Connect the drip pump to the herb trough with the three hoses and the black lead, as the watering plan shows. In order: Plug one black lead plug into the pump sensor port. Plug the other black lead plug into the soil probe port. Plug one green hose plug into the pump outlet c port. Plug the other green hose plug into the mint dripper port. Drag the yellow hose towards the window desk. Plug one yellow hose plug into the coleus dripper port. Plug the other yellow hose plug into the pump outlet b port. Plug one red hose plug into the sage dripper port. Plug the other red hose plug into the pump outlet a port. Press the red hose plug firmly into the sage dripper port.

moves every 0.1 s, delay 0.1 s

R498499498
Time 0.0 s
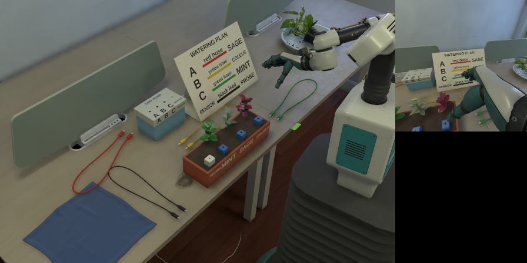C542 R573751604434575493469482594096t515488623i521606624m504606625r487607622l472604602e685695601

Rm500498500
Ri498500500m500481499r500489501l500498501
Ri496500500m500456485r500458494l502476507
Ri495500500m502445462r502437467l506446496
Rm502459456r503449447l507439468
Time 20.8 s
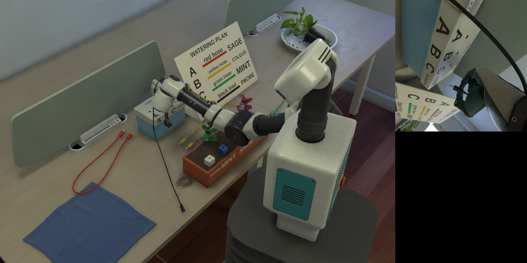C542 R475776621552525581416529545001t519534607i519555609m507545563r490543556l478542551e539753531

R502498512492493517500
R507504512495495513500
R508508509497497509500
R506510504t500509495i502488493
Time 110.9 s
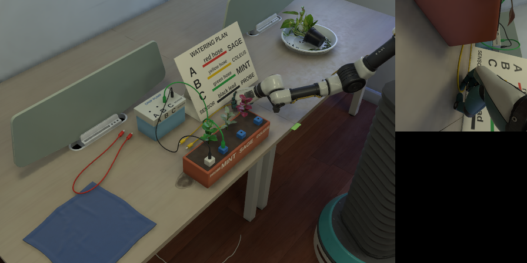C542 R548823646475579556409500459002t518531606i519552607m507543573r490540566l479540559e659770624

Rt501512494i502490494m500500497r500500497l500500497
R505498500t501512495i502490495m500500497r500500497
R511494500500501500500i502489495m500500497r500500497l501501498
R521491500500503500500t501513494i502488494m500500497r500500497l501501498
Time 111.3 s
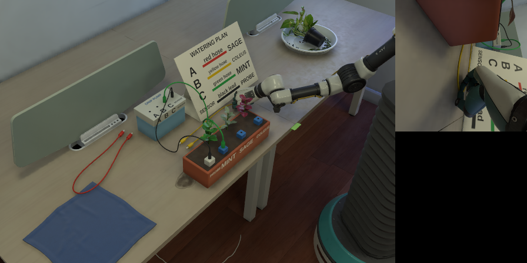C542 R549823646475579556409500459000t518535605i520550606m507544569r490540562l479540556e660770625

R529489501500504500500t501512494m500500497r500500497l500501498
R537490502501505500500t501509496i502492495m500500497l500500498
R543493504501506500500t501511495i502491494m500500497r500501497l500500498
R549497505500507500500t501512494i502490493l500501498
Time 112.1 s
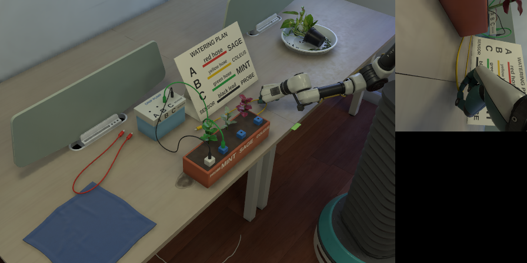C542 R580820650484579559403500474000t518535607i519549608m507545563r490541557l478542552e687777636

R547499515500507500500
R546498517501507500500i503486489
R546499519501507499500
R545499520500507499500
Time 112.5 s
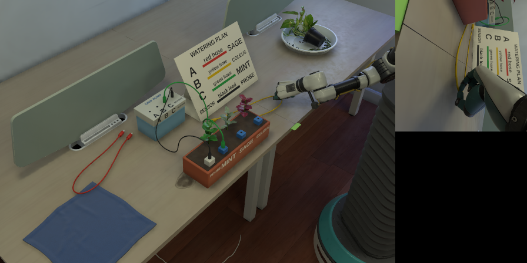C542 R599820657489579561402499483000t518536607i520549608m507545563r490543556l478542551e703775647

R544499522500507499500
R543498524500507500500t502515491i503487490
R542498525501507500500t501513492i502488491
R541499526501507500500t501509495i502492494m500501499
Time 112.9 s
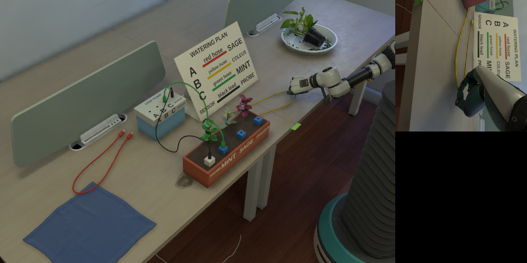C542 R616820666495579561400499492000t518535607i520549608m507545563r490543556l478542551e716765660

R540499527500506499500
R539499529500506499500t501509496i502493495
R538499530500506499500
R534501528500506500500
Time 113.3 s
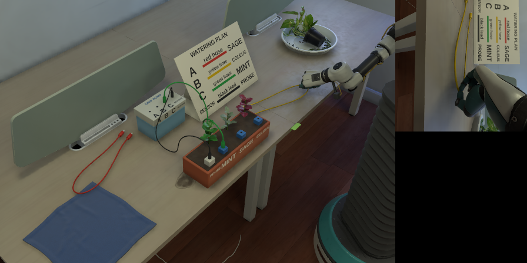C542 R632820677500579562400500500000t517535607i519549608m507546562r490543556l478542551e722748675

R529504525501506500500
R523506520501505500500
R517505515
R510503509500502499500
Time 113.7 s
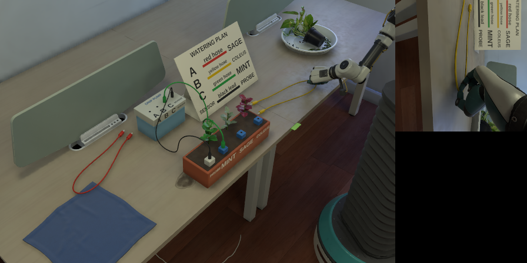C542 R644822686504579562400499507000t517535607i519549608m507546562r490543556l478542551e721733684

hold
hold
hold
hold
hold
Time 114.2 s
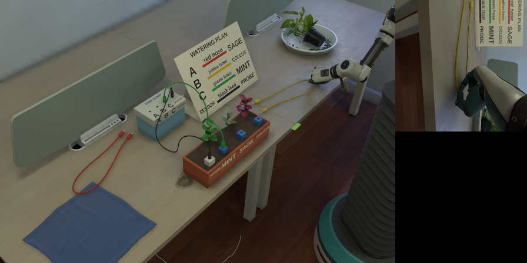C542 R645822688505579561400500508000t517535607i519549608m507546562r490543556l478542551e721731685

R499499499
R498499498
hold
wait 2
Rt501508496m500499501r499500500
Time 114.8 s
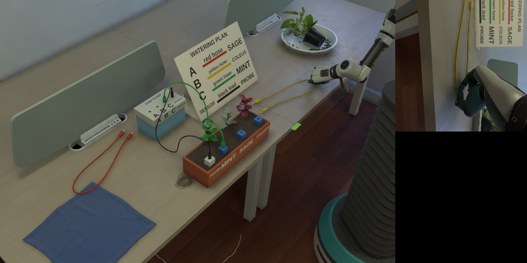C542 R645822688505579561400500508000t517535607i519549608m507546562r490543556l478542551e721732685

Rt501504497i501499497m499500502r499499502l500499501
Rt500497499i499510499m499498506r500499503l501498505
R499499499t500491501i498518500m500499507r500498508l500499505
Rt499489500i497517501m500499505r500499505l501498507
hold
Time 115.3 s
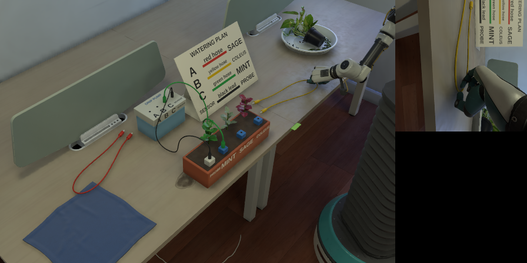C542 R645823688505579561400500508008t518530607i518562607m506544569r490541561l478540555e721732685

Rt500497499m500500505r500500502
Rr500500502
R499498499500500501500r500500502
R493497497498503503500r500500502
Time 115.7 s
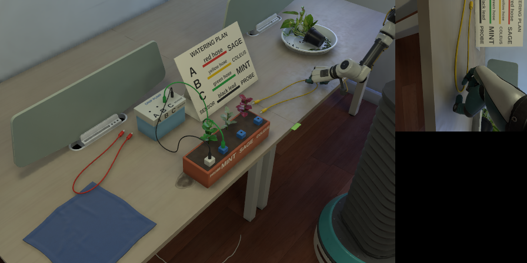C542 R645823688505579561400500508016t517525606i517569608m506544574r490541564l479539559e721732685

R485493493496506504500
R476485484493511505500
R470477476491513506500
R466477470487516507500
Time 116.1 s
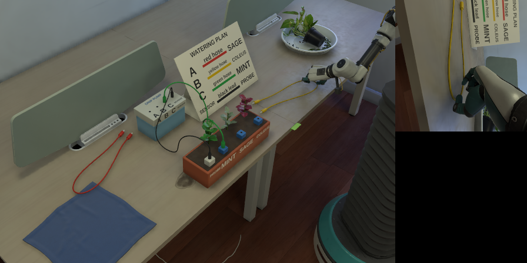C542 R639819684506583555402495519016t517525606i517569608m506544574r490540566l479539559e719734684

R465481469484518508500
R464486469481519510500
R463489470480518511500
R461491470480516512500
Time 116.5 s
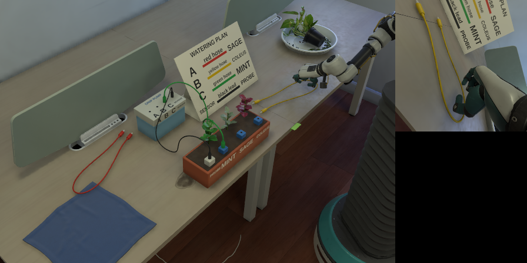C542 R625813672506594533410491543016t517525606i517569608m506544574r490540566l479539559e713742681

R458490469479515512500
R455489467479515512500
R452488467479514513500
R449489466479514514500
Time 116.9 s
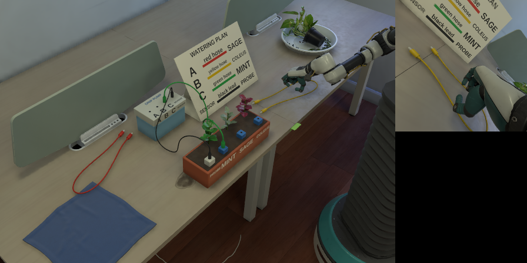C542 R608810659495600505423493563016t517525606i517569608m506544574r490540566l479539559e706756671

R447491467480512514500
R452500469484510511500
R463510473489506507500
R476516477494503504500
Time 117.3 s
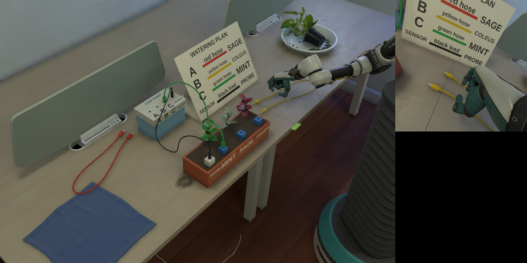C542 R587808646478596483435499576016t517525606i517569608m506544574r490540566l479539559e695770655

R488515484
R497509492
hold
hold
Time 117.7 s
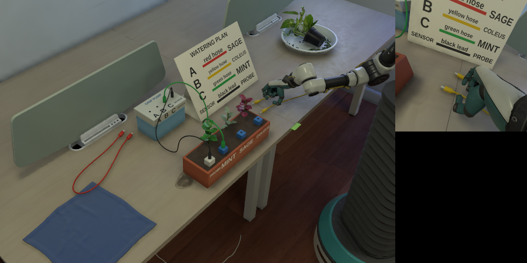C542 R582814640475595480436500576016t517525606i517569608m506544574r490540566l479539559e690775643

hold
hold
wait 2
R501498500
hold
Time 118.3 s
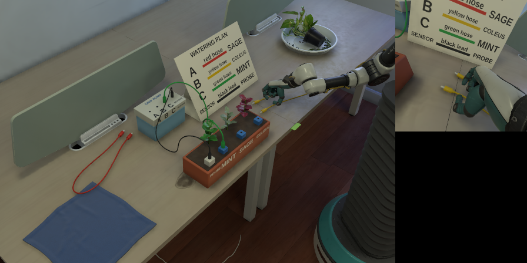C542 R583814640475595480436499576016t517525606i517569608m506544574r490540566l479539559e691775643

hold
R501499499
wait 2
R495505495
R489511491500499499500
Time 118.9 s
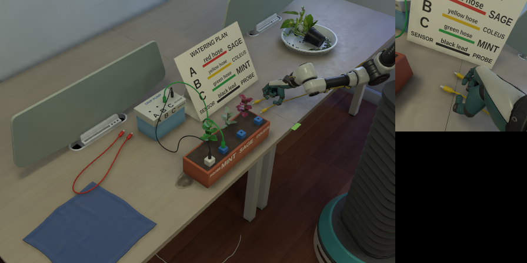C542 R583814640475595480436499576016t517525606i517569608m506544574r490540566l479539559e691775643

R486514488
R486515489
R491516493
R496515496
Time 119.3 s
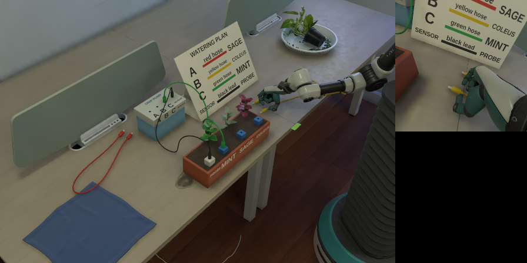C542 R577820636477595479435500576016t517525606i517569608m506544574r490540566l479539559e687777636

R500512499
R501509499
hold
hold
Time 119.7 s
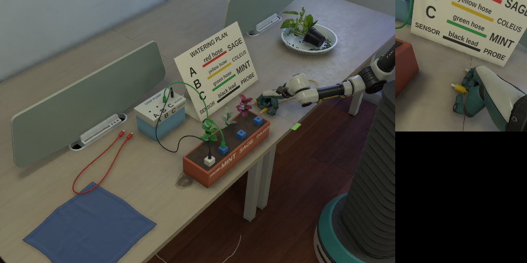C542 R577825636476595480435500576016t517525606i517569607m506544574r490540566l479539559e686778633

Rt500505500i501495500
hold
hold
R501501500t500502501i500495501
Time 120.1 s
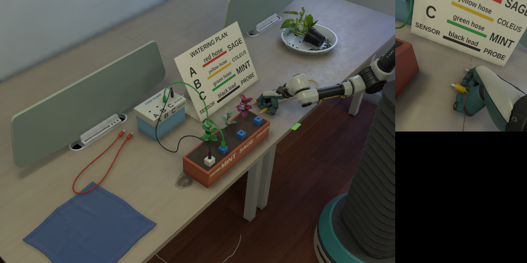C542 R577825636476595479435500576010t518529606i518564607m506544574r490540566l479539559e686778633

hold
Rt499502500i500495500
Rt500503500i501495500
Rt500503500i501495500
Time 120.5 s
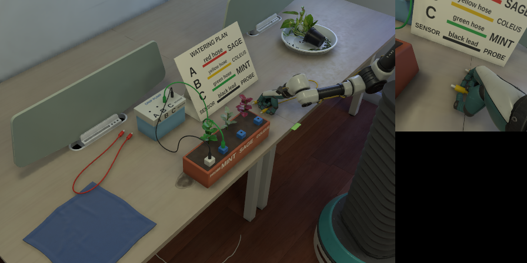C542 R577825636476595480435500576006t518531606i518560608m506544574r490540566l479539559e686778633

Rt500500501i500499500
Rt500504498i500496497m500500499r500500499l500501499
Rt501509495i502491494m500500497r500500497l501500498
Rt501513494i503488493l501500497
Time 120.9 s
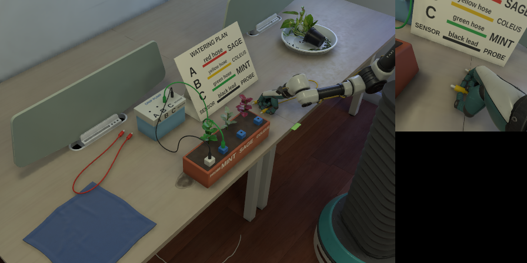C542 R577825636476595480435500576003t518533606i518558607m506544574r490541565l479539559e686778633

R501499499m500500497r500500497l501500497
R501490499t501512495i500487494m500500497r500500497
R500478499500499500500m500500497r500500497l501500498
R498462499501497500500t502508496i495491495m500500497r500500497l500500498
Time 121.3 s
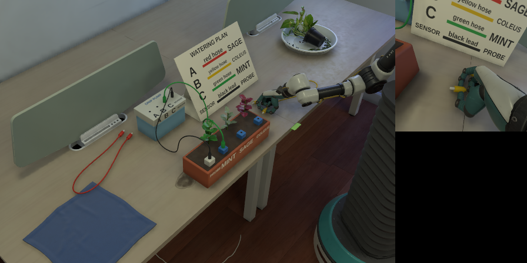C542 R577823636476595480435500576001t517534606i524557607m507544569r490540561l479539556e686778633

R497453497502494501500t503504498i497494497m500500497l500500498
R497453492505487502500t502505497i499493496m500500497r500501497l500500498
R497459486508480502500t501505498i501494497m500500497l500501498
R498469483510475502500m500500497r500501498
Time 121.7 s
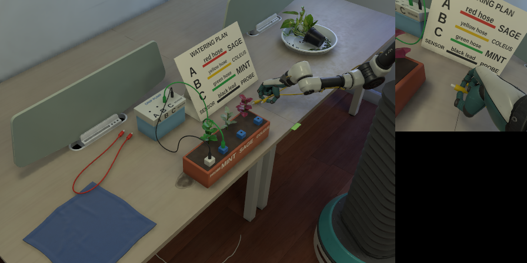C542 R576807634477595481426496567002t519534606i518558608m507544566r490541558l479539553e684776638

R499476481511474502500m500501498r500501498
R502482482511474503500m500501498l500501499
R502485482511475503500
R503487483512475504500t500505497r499501499l500501499
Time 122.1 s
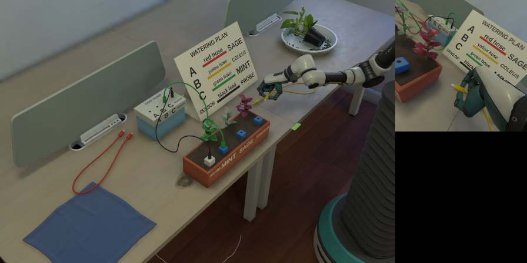C542 R576798628480597488408485537003t519533606i518558608m507545563r490542556l478541551e685776640

R503488482512475504500
R504489483512475505500
R504490483513475505500
R504491484513476506500
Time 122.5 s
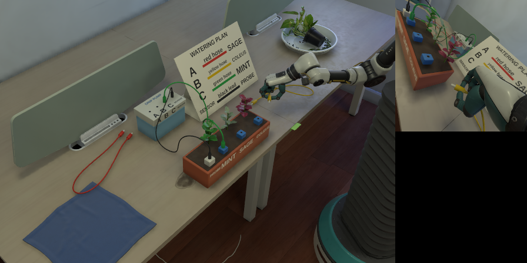C542 R577794622476597497403477501003t519534606i518558608m507545562r490542556l478541551e686775641

R503491483513476507500
R503491483513476507500
R502492483513476508500
R502492484513477508500
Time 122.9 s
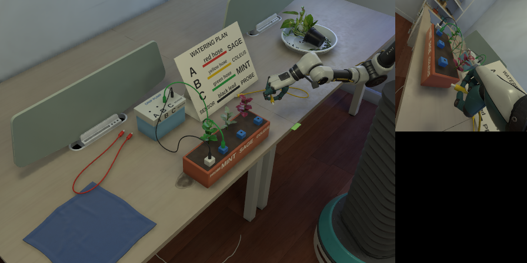C542 R577791616467594506411471466003t519534606i518558608m507545562r490542556l478541551e688776641

R501492484513477509500i502493496r500501500
R501491484514477510500i501493496
R500492484514478511500
R499492484513478512500t500507497i502491495
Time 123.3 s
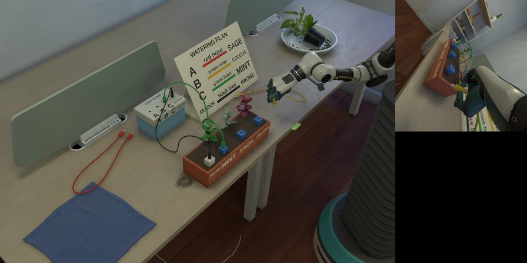C542 R577788610453588511430471435003t519534606i518558608m507545562r490543556l478541551e688776641

R497492483512478512500t499505497i501493496l500501500
R496491484513478513500
R494491484513479514500t500507497i501491495
R493491484512479515500t500508496i502490494
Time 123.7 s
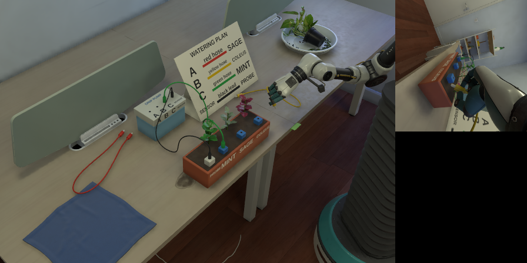C542 R575785604436577509457475413003t518534606i518558608m507545562r490543556l478542551e687776641

R491491483511479515500t500510495i502489493
R489490484511480516500t501511494i503488493
R487490484511481517500t501512493i503487492
R485491484510482519500t501512494
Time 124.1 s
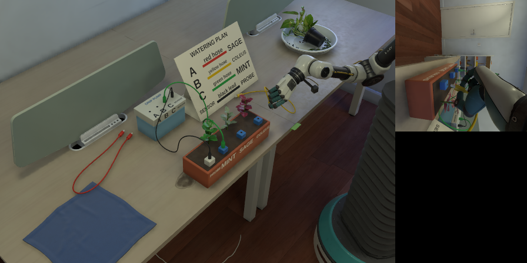C542 R570781597420561500487483402002t518534605i523557608m507545562r490543556l478542551e684775641

R483492485509483520500i498487492
R482496488508486518500t501510495i502488493
R483501491506489516500t501506498i502492496
R488508493504492512500t500504498i501494497
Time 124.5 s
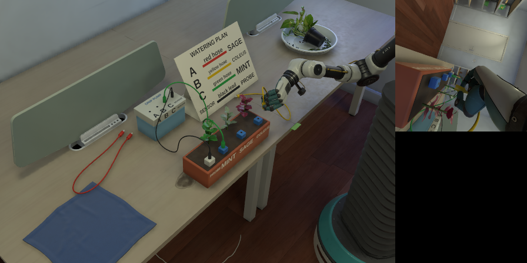C542 R563779592409540488511495401002t518534606i519558608m507545562r490543556l478542551e679774640

R493514496503495508500
R497513498
R500511499
hold
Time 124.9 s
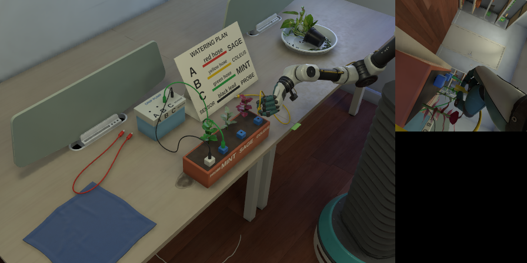C542 R560783590406531484517500401003t519534606i518558608m507545562r490543556l478542551e677774639

hold
hold
hold
hold
hold
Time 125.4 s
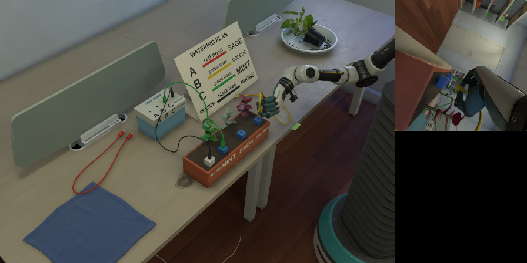C542 R560785590407532484517500401003t519534606i518558608m507545562r490543556l478542551e677774638

hold
hold
hold
hold
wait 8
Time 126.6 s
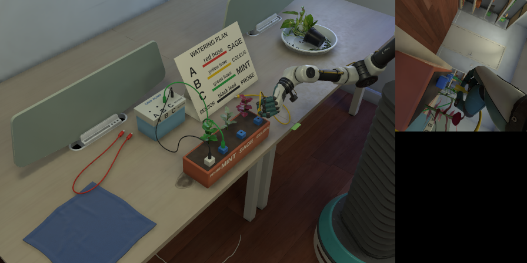C542 R560785590407532484517500401003t519534606i518558608m507545562r490543556l478542551e677774638

hold
hold
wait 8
Rt499504499i502492496
hold
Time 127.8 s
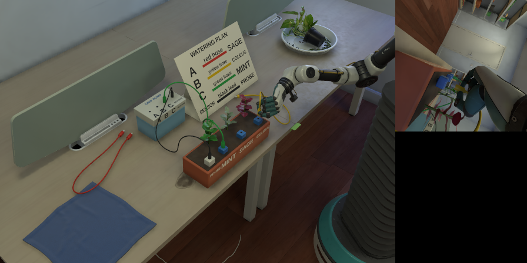C542 R560785590407532484517500401003t519534606i518558608m507545562r490543556l478542551e677774638

hold
hold
hold
hold
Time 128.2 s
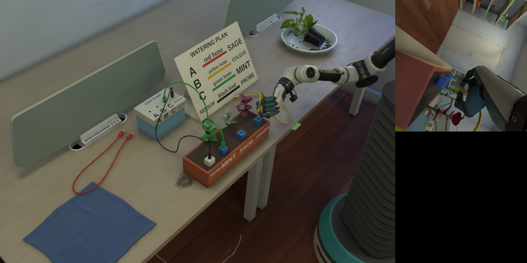C542 R560785590407532484517500401003t518533607i519558608m507545562r490543556l478542551e677774638

hold
hold
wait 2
Rt500506497i500494497
hold
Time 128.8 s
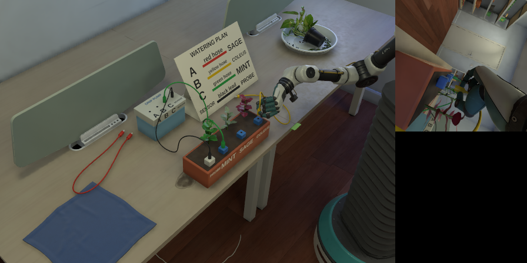C542 R560785590407532484517500401003t518533607i519557608m507545562r490543556l478542551e677774638

hold
hold
hold
hold
hold
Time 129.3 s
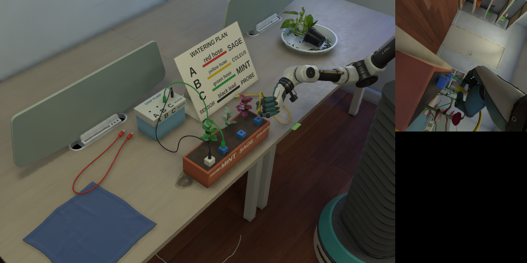C542 R560785590407532484517500401003t518533607i518558608m507545562r490543556l478542551e677774638

hold
hold
hold
hold
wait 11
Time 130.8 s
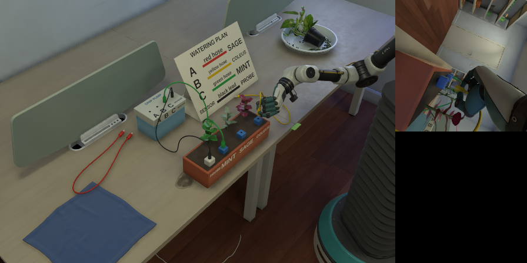C542 R560785590407532484517500401003t518533607i518558608m507545562r490543556l478542551e677774638

hold
hold
hold
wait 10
R501502499501500500500
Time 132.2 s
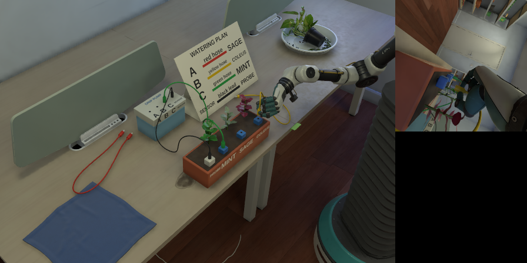C542 R560785590407532484517500401003t518533607i518558608m507545562r490543556l478542551e677774638

R501506499
R501507499501500499500
R501505499
R500504499t501506496
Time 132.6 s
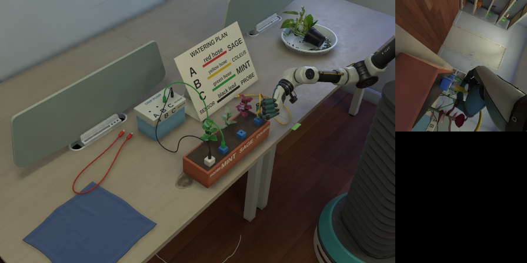C542 R560787590407532484517501401003t518533607i518558608m507545562r490543556l478542551e677774638

R501503499
R501502499
hold
Rt501506497i502492496
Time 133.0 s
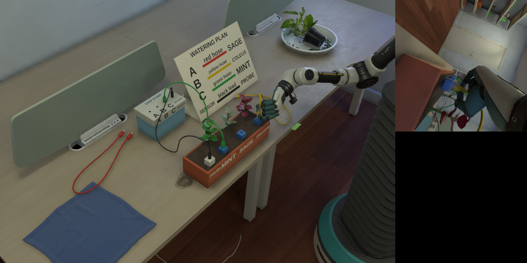C542 R560788590407532484517501401003t518534606i518558608m507545562r490543556l478542551e677774637

Rt501508496i502491495
Rt501509495i502489494
R500502500t502515492i503484490m500500501l501499501
R500505502t503520488i504480486
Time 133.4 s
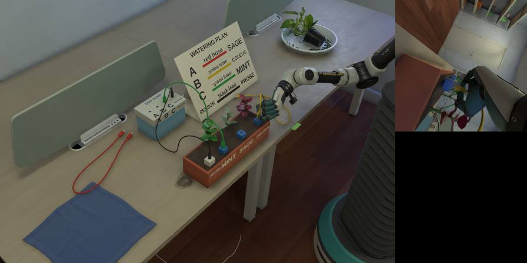C542 R560789590407533484517501401002t518534605i518558608m507545562r490543556l478542551e677775637

R500509503i505479486l501500500
R500511503t503521488
R500512503m500500499
R500513503i505478485
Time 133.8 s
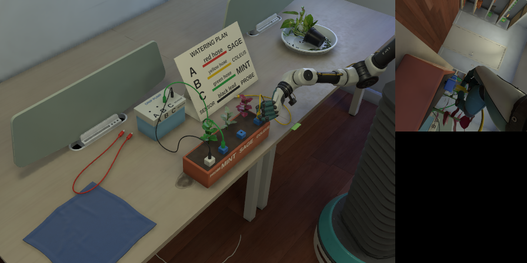C542 R559790591407532484517500401001t517536605i518558608m507545563r490543556l478542551e677774637

R500513503
R500510503
R500509504
hold
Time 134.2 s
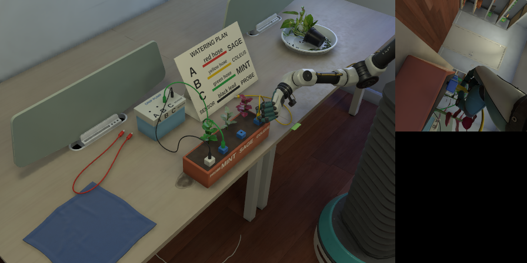C542 R559791591407532484517500401001t517536604i518559608m507545562r490543556l478542551e677774637

hold
R501502501t503517491i504479487
R501496499t503515492i504481489
R500495499i504482489
Rt502514492
